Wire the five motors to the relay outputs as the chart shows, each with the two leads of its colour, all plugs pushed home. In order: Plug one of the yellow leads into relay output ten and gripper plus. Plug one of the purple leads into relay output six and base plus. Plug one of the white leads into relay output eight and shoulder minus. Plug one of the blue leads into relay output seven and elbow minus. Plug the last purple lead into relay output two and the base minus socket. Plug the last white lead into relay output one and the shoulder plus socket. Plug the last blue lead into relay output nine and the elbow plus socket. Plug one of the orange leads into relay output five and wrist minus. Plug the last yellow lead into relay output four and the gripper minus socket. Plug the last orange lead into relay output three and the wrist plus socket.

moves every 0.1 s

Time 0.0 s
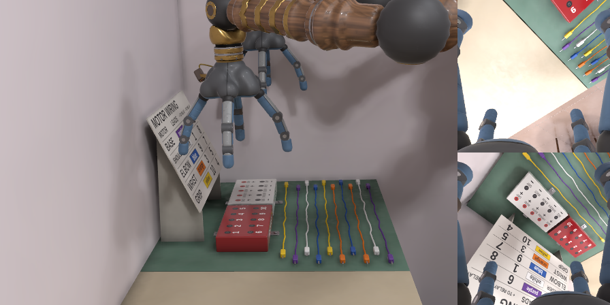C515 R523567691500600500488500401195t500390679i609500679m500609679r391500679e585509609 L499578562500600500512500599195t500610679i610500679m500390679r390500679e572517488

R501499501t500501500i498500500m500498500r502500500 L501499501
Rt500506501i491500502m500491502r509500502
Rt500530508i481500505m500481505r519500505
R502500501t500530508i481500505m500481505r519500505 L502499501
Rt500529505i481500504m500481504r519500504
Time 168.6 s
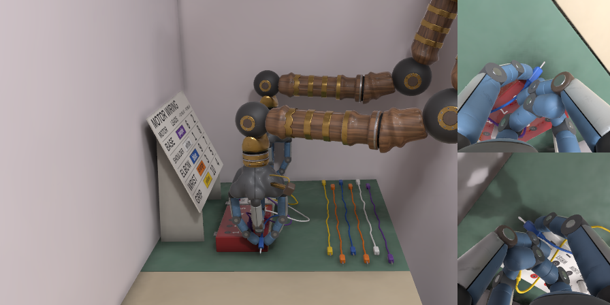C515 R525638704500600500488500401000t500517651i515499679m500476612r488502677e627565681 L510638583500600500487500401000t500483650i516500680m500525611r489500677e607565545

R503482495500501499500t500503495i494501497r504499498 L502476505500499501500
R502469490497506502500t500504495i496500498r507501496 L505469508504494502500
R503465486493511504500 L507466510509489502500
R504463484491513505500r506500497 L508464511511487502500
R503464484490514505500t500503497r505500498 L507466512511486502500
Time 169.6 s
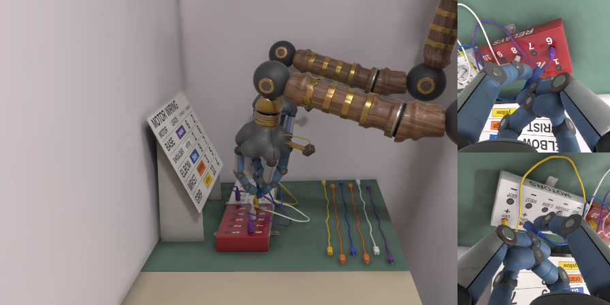C515 R523613689480595477453470417000t500517650i516498679m500476612r488503677e636568675 L511613597486595528526530408000t500482650i516500680m500524611r489500677e618568545

R492499481490514506500 L494500513511487503500
R492500480490514506500 L494500513511487503500
R492500480491513506500 L495501513511486503500
R493502482491513506500 L496503512511486504500
R494506484491513506500 L496507510510487504500
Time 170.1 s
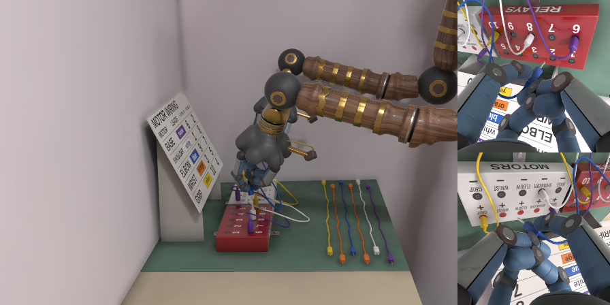C515 R517614677462586467437450441000t500517650i516498679m500476612r488504677e642570671 L506614605470586541547551428000t500483650i516500680m500524611r489500677e625570545

R496518486493509505500 L497519509507491502500
R497529490496505503500 L497530507504495502500
R498530495 L498531504
R500524498 L500525501501500501500
R501513500 L501513499
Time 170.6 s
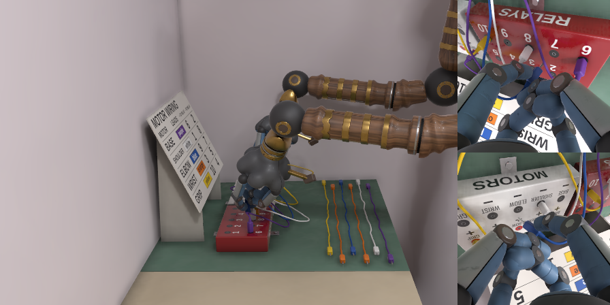C515 R516627673457583465434445449000t500517650i516498679m500475611r488504677e646571668 L505628608466583544551556434000t500483650i516500680m500524611r489500677e628571545

R502504500
L502499499
hold
L502500498
L505503493
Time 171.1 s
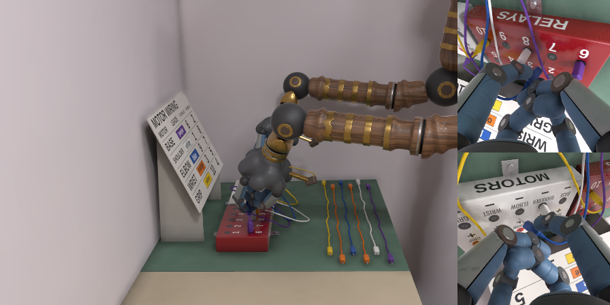C515 R516628673456583466435444449000t500517650i516498679m500476612r488504677e647571668 L505628608466583544551556434000t500482650i516500680m500525611r489500677e629571545

L508506489
L506505492
L501503498
L498502500
L497501501
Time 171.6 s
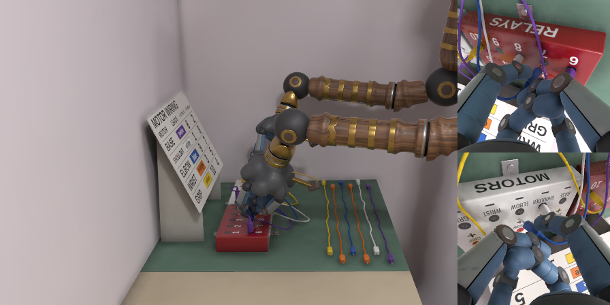C515 R516628673456583466435445449000t500518650i516498679m500476611r488504677e647571668 L506631605466583544551556434000t500483650i516500680m500524611r489499677e631571545

L498501501
L500501500
L503501495
L506501492499500499500
L504501495495500496500
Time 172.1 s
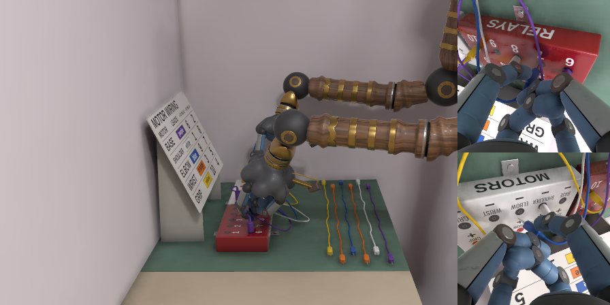C515 R516628673456583466435444449000t500517650i516498679m500475611r488504677e647571668 L507632604467584543552554434000t500482650i516498680m500524611r489498677e631571545

R501499499 L501500499491500493500
L499499500489500491500
L499499500488499491500
L499499501488500491500
L500499502489500492500
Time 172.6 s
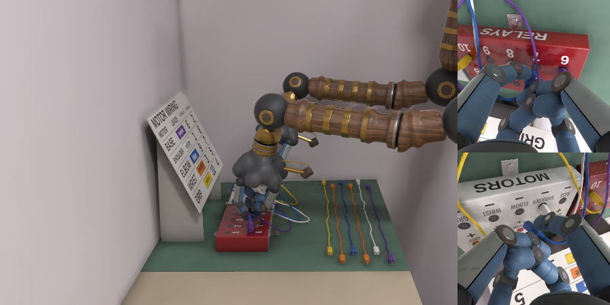C515 R516628673457583466435445449000t500517650i516498679m500476611r488504677e647571668 L506632604481595524558531425000t500482650i516498680m500525611r489499677e618568547

L500501500493500495500
L501503500
L502505499
L502506498
L502506498
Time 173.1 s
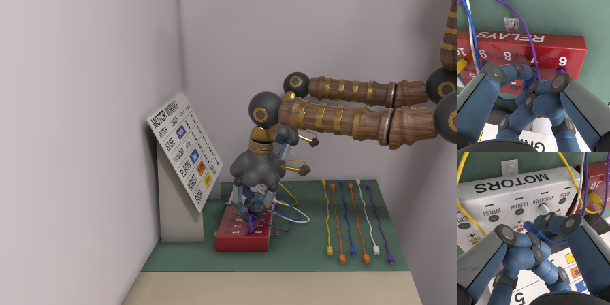C515 R516628673456583466435444449000t500517650i516498679m500475611r488504677e647571668 L507633604484597521559526424000t500481648i516499679m500524611r489499677e614567548

L503506498
L503506498
L503506498
hold
L502503499
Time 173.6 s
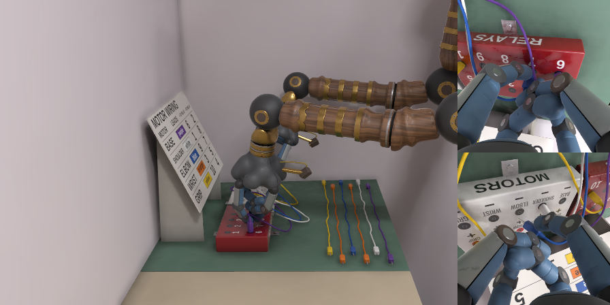C515 R516628673456583466435445449000t500517650i516498679m500476612r488504677e647571668 L507634603484597521559526424000t500481647i516499679m500524611r489500677e615567548

hold
hold
hold
hold
Lt500505508i503500500r496500500
Lt500505506i504500500
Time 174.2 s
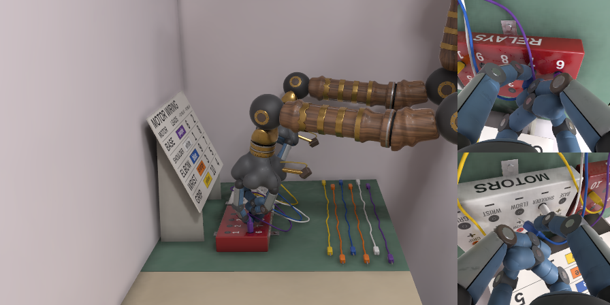C515 R516628673456583466435445449000t500518650i516498679m500476611r488504677e647571668 L507634603484597521559526424000t500482648i516499679m500524611r488500677e615567548

Lr496500501
Lt500507507i503500500r495500500
Lt500505506i501500500
Lt500503505i500501500r495500500
Lr497500502
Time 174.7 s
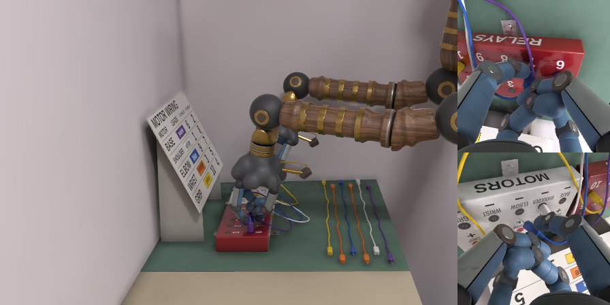C515 R516628673456583466435445449000t500517650i516498679m500475611r488504677e647571668 L507634603484597521559526424000t500484648i520499679m500525611r481500677e615567548

Lt500502506
Lt500503506
Lt500503507
hold
Lt500503507
Lt500507512
L502505500t500509514
L502508500t500513518
L502510501t500517519
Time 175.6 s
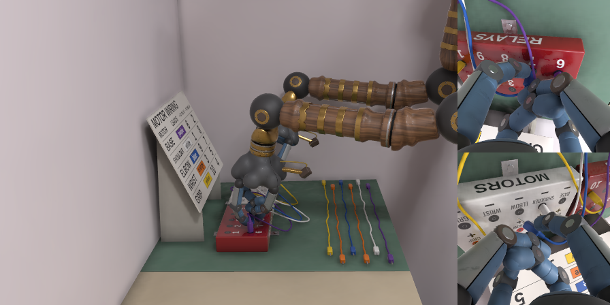C515 R516627673456583466435444449000t500518650i516498679m500476611r488504677e647571668 L507634603483596521559527424000t500483653i519500679m500524611r480500679e615567548

L501512501t500519517
L502514500t500517513
L504515499t500513508
L504514498t500512506
L504511498t500512507
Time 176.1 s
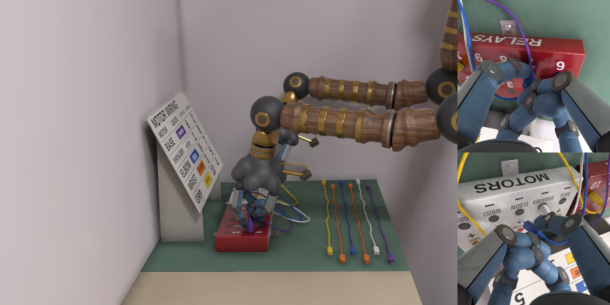C515 R516628673457583466435445449000t500517650i516498679m500476611r488504677e646571668 L507636603484596521559527424000t500486649i519500679m500525612r480500679e615567548

Lt500511508
L502506500t500509510i502501500
L502506501t500507513i503502501r500501501
L502504501t500505514i504502501
L502493500t500500511i504501501r500501501
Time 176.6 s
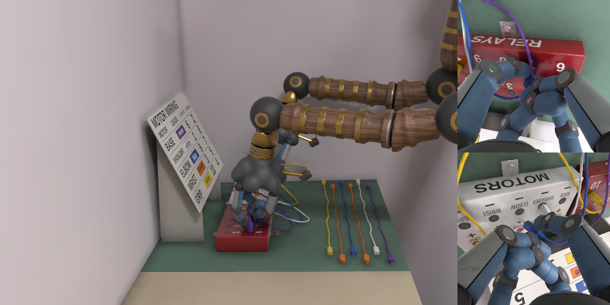C515 R516627673456583466435444449000t500517650i516498679m500476611r488504677e647571668 L507635603484596521559526424000t500487649i521501679m500526613r480500679e615567548

L502482500t500499510i501500500
L504474500t500501508i498499500
L508470499r500499499
L511475498t500500501
L512483498
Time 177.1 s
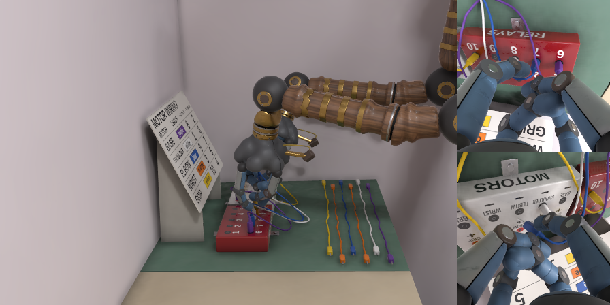C515 R516628673457583466435445449000t500517650i516498679m500475611r488504677e647571668 L509624603484597521559526424000t500489662i521501679m500525613r480500679e617568548

L507491499t500500501
Lt500499499
L500500500t500497496
hold
Lt500497496
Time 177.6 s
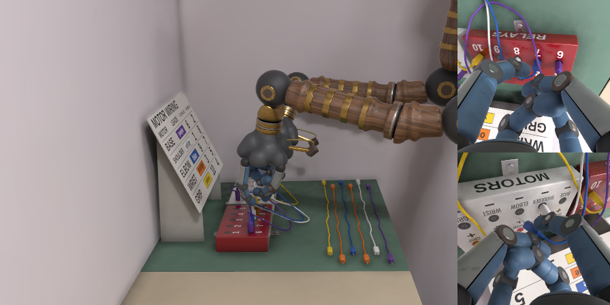C515 R516628673457583466435445449000t500517650i516498679m500476611r488504677e647571668 L511621603484597521559526424000t500490662i520500679m500525612r480500679e618568547

R503496501
R505492502
R507488504
R509484505
R512476508 Lt500499500
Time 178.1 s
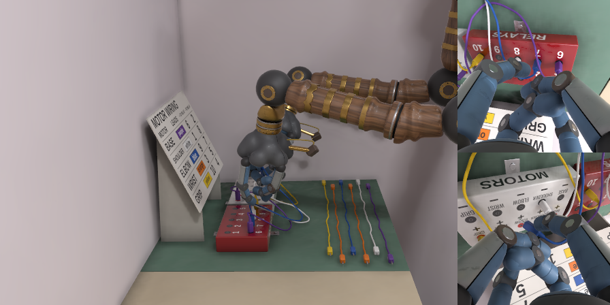C515 R518624675456583466435445449000t500518650i516498679m500476611r488504677e649571667 L512621603484597521559526424000t500489659i520500679m500525613r480500679e618568547

R515470511501498499500
R516477512505494496500
R515489513509489493500 Lt500500501
R516496514511487492500
R517498516511487492500 Lt500500501
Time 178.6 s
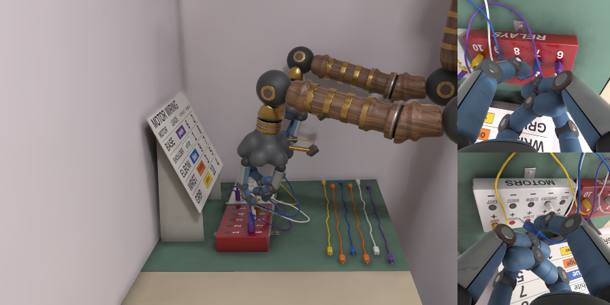C515 R527614683467590471439456434000t500517650i516498679m500475611r488504677e647571669 L511621603484597521559526424000t500489661i520500679m500525613r480500679e618568547

R519499516511487491500 Lt500500501
R519498516511486491500
R519498515511486491500 Lt500497497
R519499514511487492500 Lt500496495
R517502513511487492500
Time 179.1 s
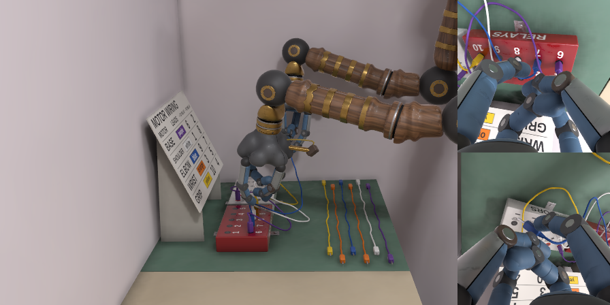C515 R538613692486598484454480414000t500517650i516498679m500476611r488504677e643570671 L511621603484597521559526424000t500490661i520500679m500525613r480500679e618568547

R515506512511487492500
R512517509509490493500
R510530506507493495500
R506538503505495497500
R502540500503496498500
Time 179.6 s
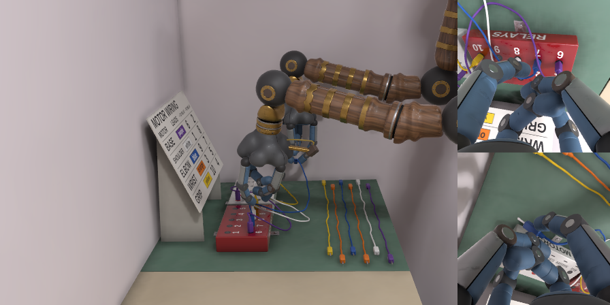C515 R544626698498600498468497405000t500518650i516498679m500475611r488504677e644570670 L511621603484597521559526424000t500488659i520500679m500525613r480500679e618568547

R501533498502498498500 Lt500499500
R501525498502499499500
R499523493502499500500 Lt500500501
R497523487 Lt500500501
R497517487 Lt500500501
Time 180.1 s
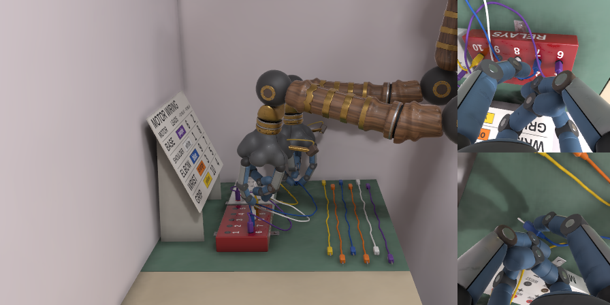C515 R543642695501600500471501404000t500517650i516498679m500476611r488504677e644570669 L511621603484597521559526424000t500489661i520500679m500525613r480500679e618568547

R498510490 Lt500500501
R499505494500500501500
Lt500497497
Lt500496495
hold
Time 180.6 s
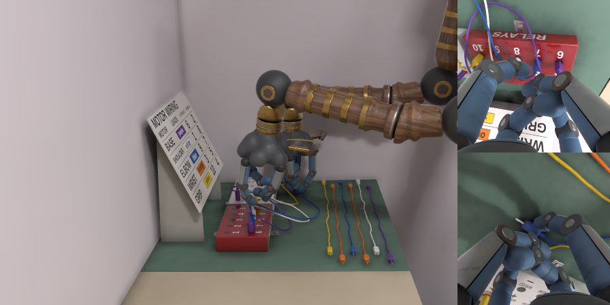C515 R542645692500600500471501404000t500517650i516498679m500476611r488504677e644570669 L511621603484597521559526424000t500490662i520500679m500525613r480500679e618568547

Ri503500500r496500500
Ri504500500
Rt500503497i505500500r496500500
Rt500503497i503500500r495499500
Rt500503498i501501500r495498500 Lt500499500
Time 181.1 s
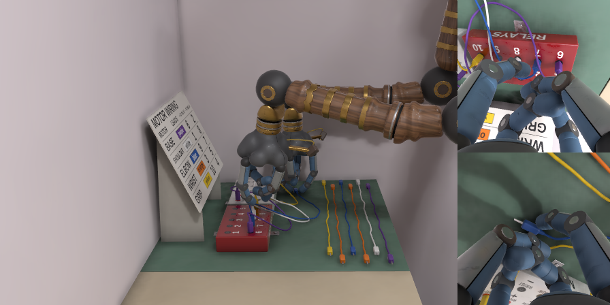C515 R542645692500600500471500404000t500517650i520498679m500475611r484503677e644570669 L511621603484597521559526424000t500488659i520500679m500525613r480500679e618568547

Rt500503498i499502500r496497501
Rt500503499r498498502
Rt500504497r499498502 Lt500500501
Rt500504495r499498502
Rt500503496r500499501 Lt500500501
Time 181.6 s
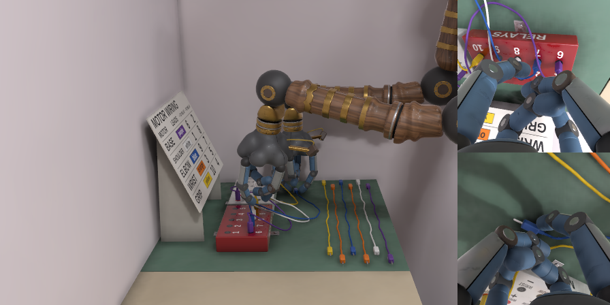C515 R542645692500600500471500404000t500517651i519500679m500476611r480500680e644570669 L511621603484597521559526424000t500489662i520500679m500525613r480500679e618568547

Rt500503496r500500499 Lt500500501
Rt500503496 Lt500499500
Rt500504495 Lt500497496
R501498499
R501492499r500500501 Lt500497496
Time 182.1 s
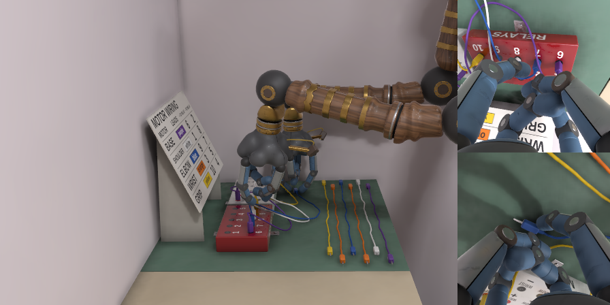C515 R542645692500600500471500404000t500518649i519500679m500476611r480500678e644571669 L511621603484597521559526424000t500490661i520500679m500525613r480500679e618568547

R501484500t500503497
R501473500 Lt500498498
R501467499t500503498
R501478499t500503498 Lt500499499
R501492500t500503499 Lt500499500
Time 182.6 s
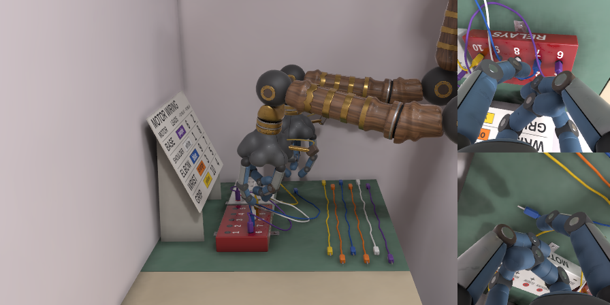C515 R542633692500600501471500404000t500517652i519500679m500475611r480500679e644571669 L512621603484597521559526424000t500488659i520500679m500525613r480500679e618568547

hold
Lt500499500
R501496499t500503496 Lt500500501
R501479499
R501461501t500503496 Lt500500501
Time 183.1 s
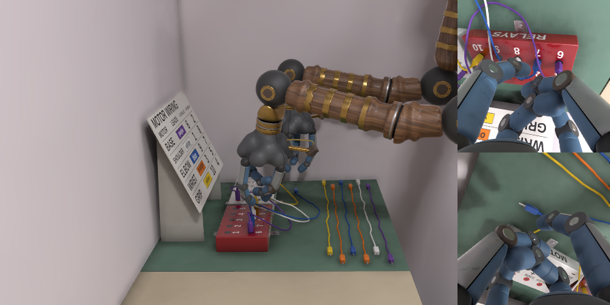C515 R542627692500600500471500404000t500517651i519500679m500476611r480500679e643570669 L511621603484597521559526424000t500489661i520500679m500525613r480500679e618568547

R502456510t500503496 Lt500500501
R503461519t500504495
R504472522 Lt500497496
R504483519
R502492511
